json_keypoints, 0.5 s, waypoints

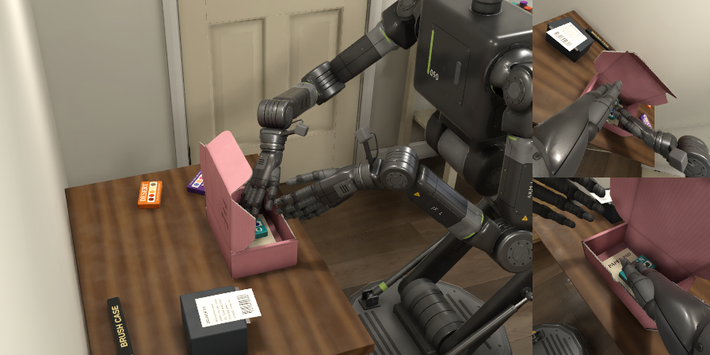R 450 -38 808, -34 24 -91, 87 44 -21, 30, tips 55 104 74, 27 143 97, 4 154 101, -18 145 97, -40 123 85. L 426 51 956, 19 -95 -26, -86 -29 43, 30, tips 56 -104 74, 27 -144 97, 4 -153 102, -17 -145 97, -40 -123 85. Base. Camera 895 1161 1772, -26 -78 -57, -95 32 0
{"right": {"points": [490.5, -66.6, 917.4, 427.9, -48.9, 813.5, 471.4, -26.9, 803.0], "thumb": [55.3, 103.8, 74.0], "index": [26.6, 143.1, 97.0], "middle": [4.4, 154.2, 100.8], "ring": [-18.3, 145.0, 97.4], "little": [-39.6, 122.8, 85.2]}, "left": {"points": [403.0, 164.5, 987.6, 404.5, 43.8, 966.6, 446.9, 58.1, 945.4], "thumb": [55.6, -103.6, 74.4], "index": [27.0, -143.7, 96.6], "middle": [3.9, -152.6, 102.4], "ring": [-17.4, -145.2, 97.0], "little": [-39.7, -122.9, 85.2]}, "base": [0.0, 0.0, 0.000]}

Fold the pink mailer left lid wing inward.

{"right": {"points": [500.8, -102.5, 986.5, 428.2, -69.2, 893.7, 471.4, -49.4, 880.1], "thumb": [55.3, 103.8, 74.1], "index": [26.3, 143.6, 97.1], "middle": [3.6, 152.7, 101.1], "ring": [-18.6, 143.0, 99.4], "little": [-39.7, 122.5, 85.7]}, "left": {"points": [453.8, 120.1, 986.0, 414.1, 21.6, 924.9, 461.4, 23.3, 911.2], "index": [27.1, -143.0, 97.1], "middle": [3.9, -155.4, 100.4], "ring": [-17.2, -145.3, 96.9], "little": [-39.6, -122.5, 85.6]}, "base": [0.2, 0.4, 0.000]}
